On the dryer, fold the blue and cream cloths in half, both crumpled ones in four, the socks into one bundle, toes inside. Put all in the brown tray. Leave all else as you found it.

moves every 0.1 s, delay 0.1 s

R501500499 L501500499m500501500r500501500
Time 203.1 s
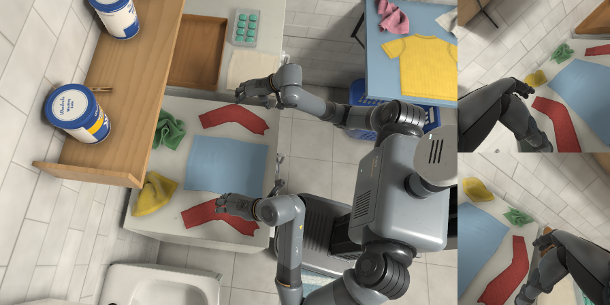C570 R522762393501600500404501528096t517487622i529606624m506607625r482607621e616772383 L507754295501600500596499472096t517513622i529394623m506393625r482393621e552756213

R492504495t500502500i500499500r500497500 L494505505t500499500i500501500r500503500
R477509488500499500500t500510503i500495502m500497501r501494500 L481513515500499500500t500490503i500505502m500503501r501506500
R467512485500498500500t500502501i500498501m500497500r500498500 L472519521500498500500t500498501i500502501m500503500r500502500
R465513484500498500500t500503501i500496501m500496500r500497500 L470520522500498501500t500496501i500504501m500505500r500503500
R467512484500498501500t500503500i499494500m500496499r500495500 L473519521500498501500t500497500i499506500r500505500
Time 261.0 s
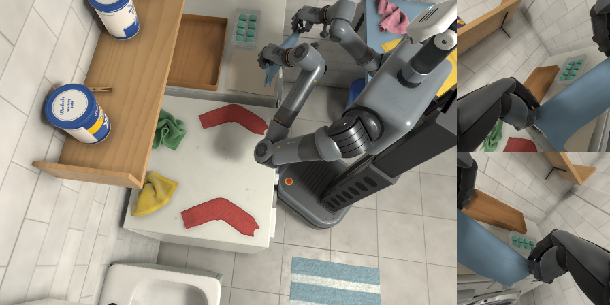C570 R571759475487599511424483562002t516541622i525559625m506560626r487551621e660778445 L539759437487599511577517438000t518457621i525440626m506441626r487450621e536761343

hold
hold
hold
hold
R501501500
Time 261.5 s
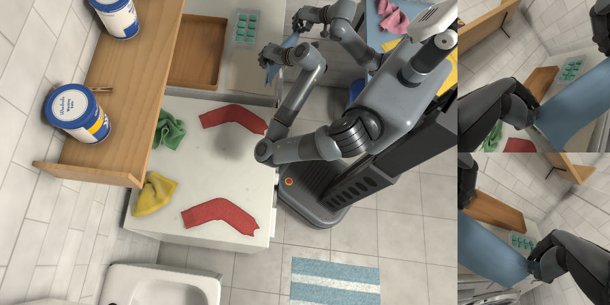C570 R571759476487599511424483562002t516541622i525559625m506560626r487551621e660778445 L540759437487599511577517438000t518457621i525440626m506441626r487450621e536761343

hold
hold
hold
hold
hold
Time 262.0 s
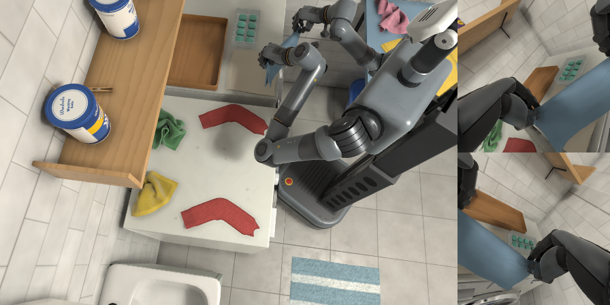C570 R571759476487599511424483562002t516541622i525559625m506560626r487551621e660778445 L540759437487599511577517438000t518457621i525440626m506441626r487450621e536761343

hold
hold
hold
B499500498
B491500488
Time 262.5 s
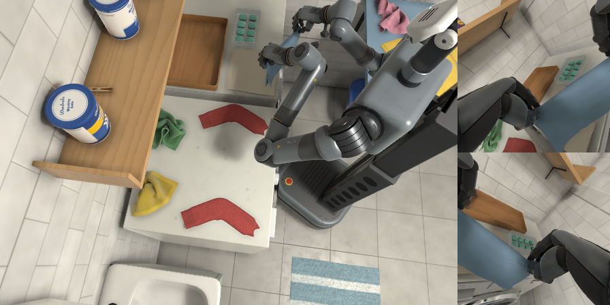C570 R571759476487599511424483562002t516541622i525559625m506560626r487551621e660778445 L540759437487599511577517438000t518457621i525440626m506441626r487450621e536761343

B479500473
L504499499 B472501465
B476500473
B489500491
L494504501
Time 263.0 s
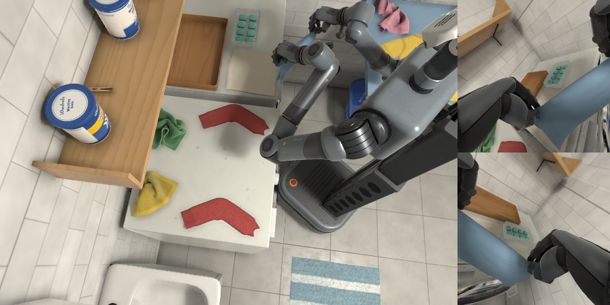C570 R590758474487598512430482569002t516541622i525558625m506560626r487551621e674778436 L556758439487598512571518431000t518457621i525440626m506441626r487450621e541761347

L490506503
hold
hold
hold
hold
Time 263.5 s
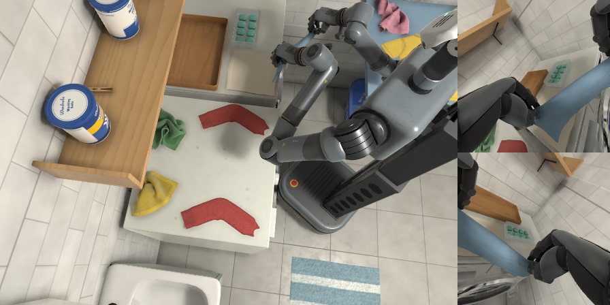C570 R588759474488599512429483569002t516541622i525558625m506560626r487551621e674778436 L553759439488599512571517432000t518457621i525440626m506441626r487450621e541761345

hold
R497502501
hold
hold
hold
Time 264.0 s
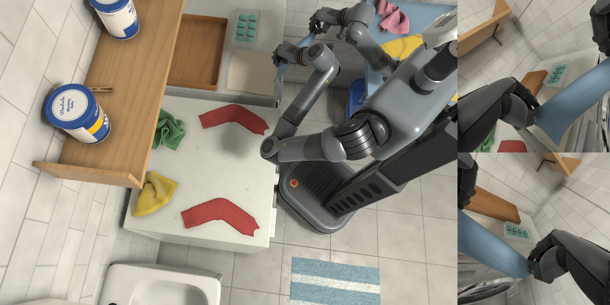C570 R588759474488599512429483569002t516541622i525558625m506560626r487551621e674778436 L554759439488599512571517432000t518457621i525440626m506441626r487450621e541761346

hold
hold
hold
hold
hold
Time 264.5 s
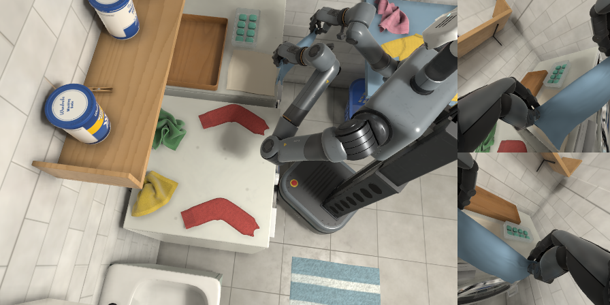C570 R589759474488599512430483569002t516541622i525558625m506560626r487551621e674778436 L554759439488599512571517432000t518457621i525440626m506441626r487450621e541761346

B500500502
B500500510
B500500526
B500500544
R499501498 L499501498 B500500558
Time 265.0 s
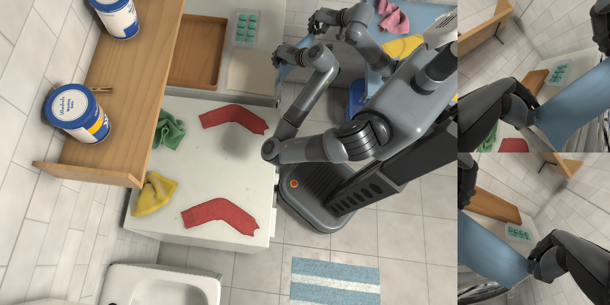C570 R586759473487599511428483567002t516541622i525558625m506560626r487551621e672778437 L552759436487599512573517434000t518457621i525440626m506441626r487450621e542761343

R498501498 B500500565
L499501498 B500500569
B500500567
B500500561
Rm500488495 B500500550
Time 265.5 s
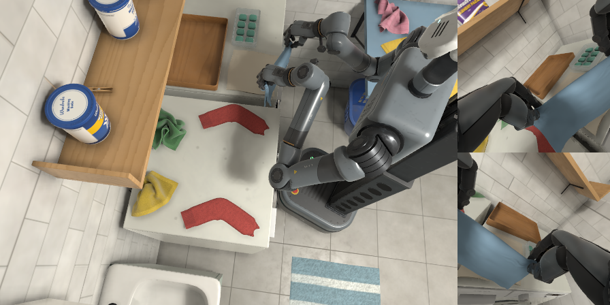C570 R560759455485599508414483548002t517541622i525559625m506559625r487551621e653778441 L536759412485599508587517453000t517457621i525440626m506441626r487450621e549761319

Li498521491 B500500536
B500500519
L501501502
R502501502
hold
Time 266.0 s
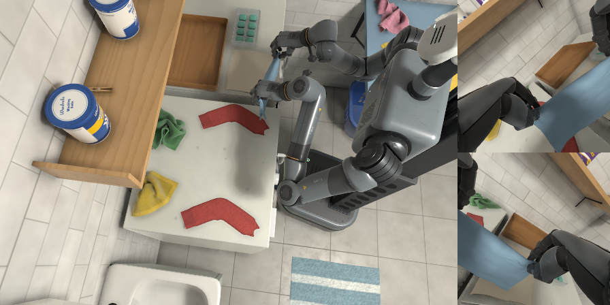C570 R549759445484599506409483537002t517540622i525559625m506559625r487551621e643778442 L531759399484599507592517463000t517457621i525440626m506441626r487450621e554761308

hold
hold
hold
hold
hold
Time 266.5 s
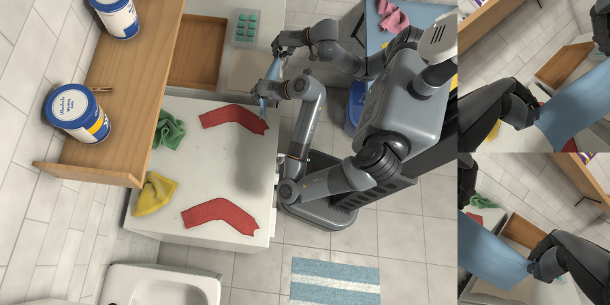C570 R550759445484599506409483538002t517540622i525559625m506559625r487551621e644778442 L531759400484599507591517463000t517457621i525440626m506441626r487450621e554761308

hold
hold
hold
hold
hold
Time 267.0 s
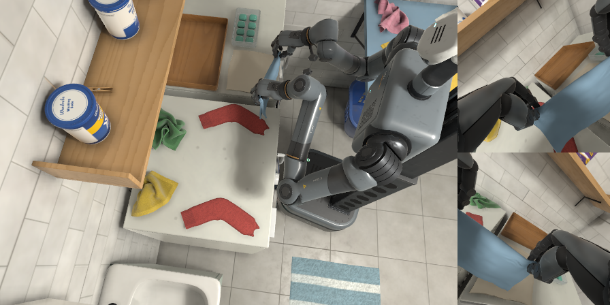C570 R550759446484599506409483538002t517540622i525559625m506559625r487551621e644778442 L531759400484599507591517463000t517457621i525440626m506441626r487450621e554761308

hold
hold
hold
hold
hold
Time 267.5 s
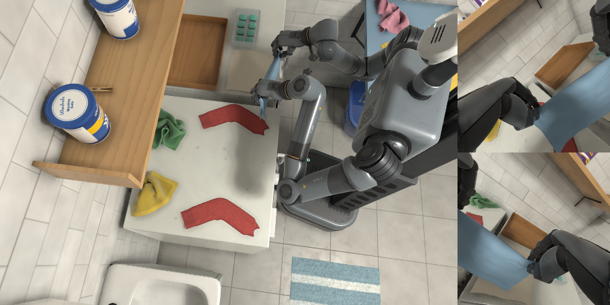C570 R550759445484599506409483538002t517540622i525559625m506559625r487551621e644778442 L531759400484599507591517463000t517457621i525440626m506441626r487450621e554761308

hold
hold
hold
hold
R492500508 L494500507
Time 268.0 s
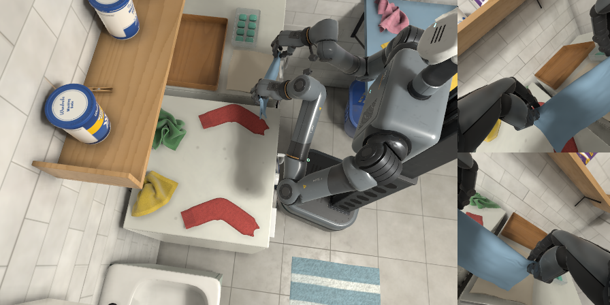C570 R550759445484599506409483538002t517540622i525559625m506559625r487551621e644778442 L531759400484599507591517463000t517457621i525440626m506441626r487450621e554761308

R485499516500499500500 L488500515500499500500
R481500520 L486500519
R481500521 L486500519
R482499519500499501500 L486499517500499500500
R482498518 L486498516
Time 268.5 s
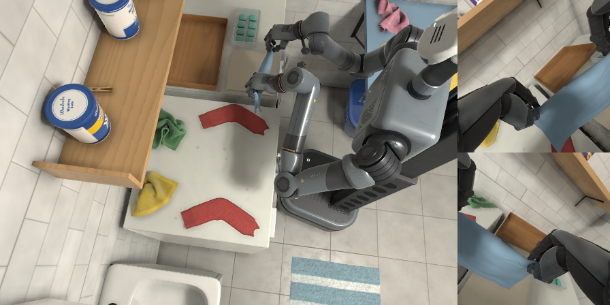C570 R543758453485599506409483537002t517540622i525559625m506559625r487551621e638776445 L526758407484599506592517464000t517457621i525440626m506441626r487450621e552760315

R482499519 L486499517
R482499520500499500500 L486500517501499500500
R482500520 L486500518
R482500519 L486499518500499501500
R482499519501499501500 L486499517
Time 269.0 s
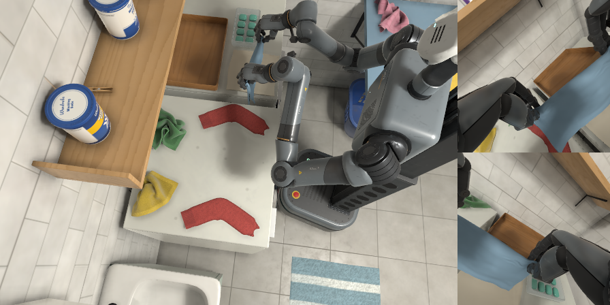C570 R533757463484599505408483535002t517540622i525559625m506559625r487551621e630773449 L518757417485599506592517465000t517457621i525440626m506441626r487450621e549756324

R482498519 L487499517e493489513
R482499519500499500500 L487499517501499500500
R482499519500499500500 L486499517
R482500519 L486499517500499500500
R482499519 L486499517
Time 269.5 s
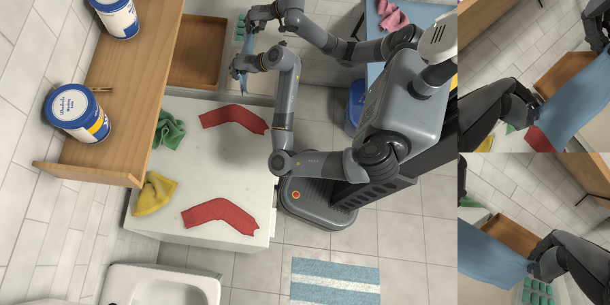C570 R523756474484599506407483533002t517540622i525559625m506559625r487551621e623768454 L511756426484599506593517467000t517457621i525440626m506441626r487450621e546751332

R482499519500499501500 L486500517
R482499519 L486500516501499501500
R482499519 L486499517
R482499519 L486499517500499500500
R483499519500499500500t503527487 L486499517500499500500
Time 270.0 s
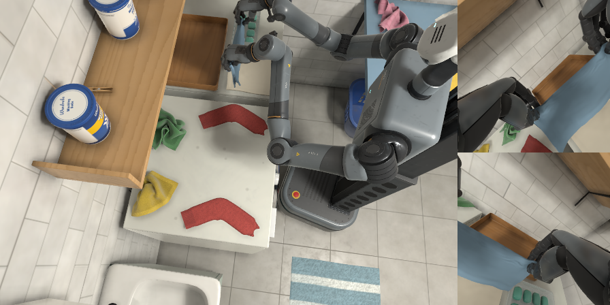C570 R512756484484599505407483532002t517540622i525559625m506559625r487551621e616762458 L503756436484598506593517468000t517457621i525440626m506441626r487450621e545746340

R482499520 L486499517e494482513
R482499519501499501500 L486499516e492478511
R484499517501499501500 L486499515500499500500e496481512
R490499511 L491500509
hold
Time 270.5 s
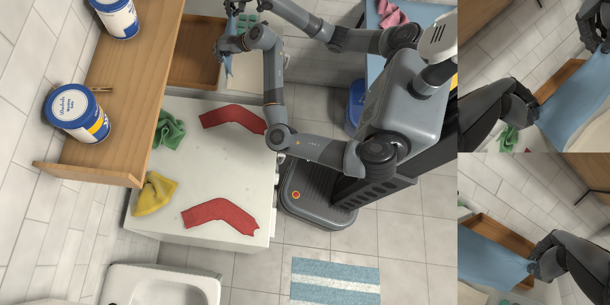C570 R503755494484599505406483530002t517540622i525559625m506559625r487551621e608754461 L496755445484599505594517469000t517457621i525440626m506441626r487450621e543737348

hold
hold
hold
hold
hold
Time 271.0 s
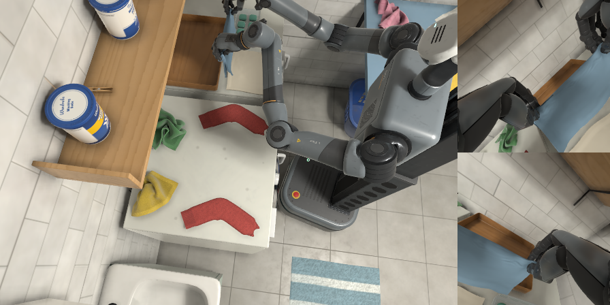C570 R502755495483598505406483530002t517540622i525559625m506559625r487551621e608753461 L495755446484599505594517469000t517457621i525440626m506441626r487450621e543736349

hold
hold
hold
hold
hold
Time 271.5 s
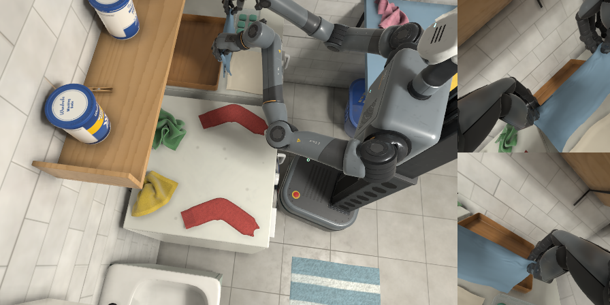C570 R502755495483598505406483530002t517540622i525559625m506559625r487551621e608753461 L495755446484599505594517469000t517457621i525440626m506441626r487450621e543736349

hold
hold
hold
hold
hold
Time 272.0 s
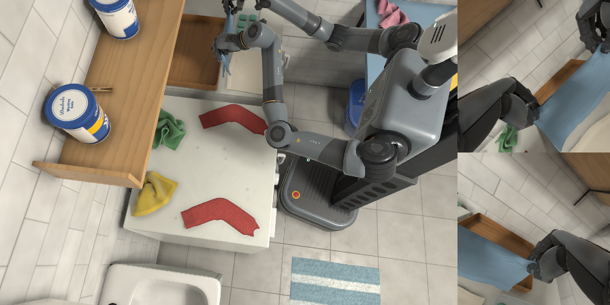C570 R502755495483598505406483530002t517540622i525559625m506559625r487551621e608753461 L495755446484599505594517469000t517457621i525440626m506441626r487450621e543736349

hold
hold
hold
hold
hold
